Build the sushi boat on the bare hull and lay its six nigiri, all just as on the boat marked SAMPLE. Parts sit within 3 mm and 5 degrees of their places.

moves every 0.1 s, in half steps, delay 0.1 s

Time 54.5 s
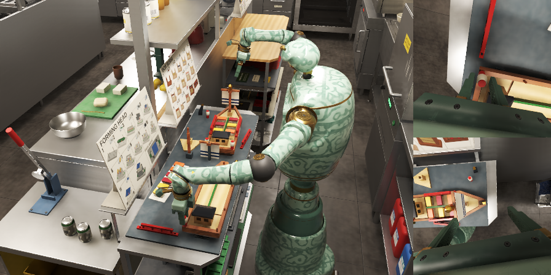C534 R536727741474597502508500600110e619688755 L471772508499600500526500597033e542701497

L473452510503498512500
L453488512504498520500
L439530511506498525500
L446556503504500520500
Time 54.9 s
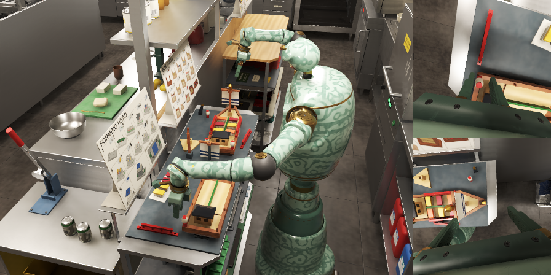C534 R536727741474597502508500600110e619688755 L464768510488599502525501597033e542701497

L458562496503502512500
L472554496503502508500
L484538497
L492522497
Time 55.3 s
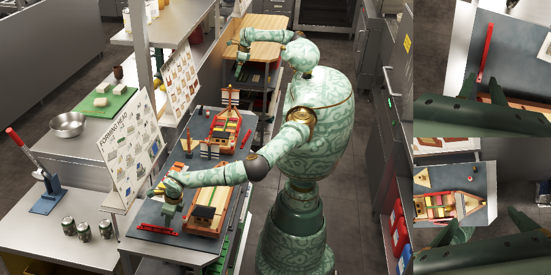C534 R536727741474597502508500600110e619688755 L456779510481598505525500597033e536705501

hold
hold
hold
L510510499500498500497
